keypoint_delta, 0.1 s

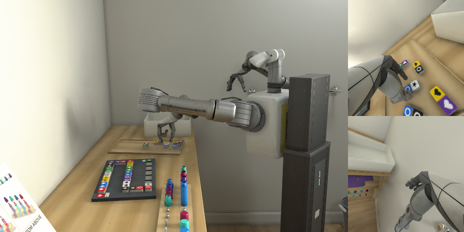R 403 288 2190, 0 100 0, -72 0 70, 104, tips 9 -10 133, 25 112 135, 7 113 135, -11 113 131. L -55 501 1777, 0 100 1, 99 0 -11, 19, tips 14 -26 134, 16 -76 135, 7 -47 80, -11 -43 71. Base. Camera 1349, 0 20 98, 100 2 0

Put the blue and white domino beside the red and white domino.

R500500500500501501500500501 L499514500501500500501500500t500500500i500501500m500500500r500499500 B500500500
